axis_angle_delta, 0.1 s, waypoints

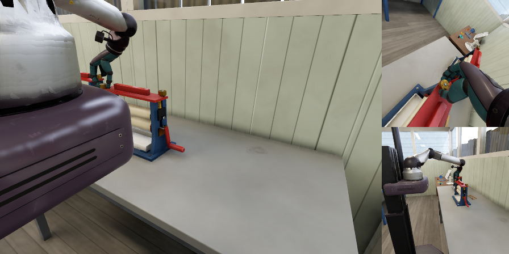R 478 425 228, 0 0 -100, -23 97 0, 21, tips 14 28 124, 24 63 124, 7 65 124, -10 41 57, -21 40 52. Base. Camera -15 -265 397, 79 47 -40, 52 -85 2

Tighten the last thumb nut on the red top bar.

position: 0.0 0.1 0.0; rotation: 0.00 0.00 -1.00 23.1; gripper: 0.6; thumb: 0.3 2.3 -0.8; index: -0.1 -0.7 -0.2; middle: -0.1 -1.0 -0.4; ring: -0.1 0.1 -0.2; little: 0.0 0.0 0.0
base: 0.0 0.1 0.0
